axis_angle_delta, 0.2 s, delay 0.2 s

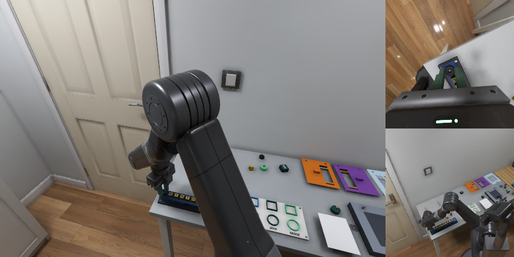R 162 503 851, 0 0 -100, 99 16 0, 24. Base. Camera -108 65 1506, 58 58 -57, 71 -71 0

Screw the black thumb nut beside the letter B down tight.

position: 0.0 0.0 0.1; rotation: -0.26 -0.12 -0.96 0.2; gripper: 3.9
base: 0.0 0.0 0.0
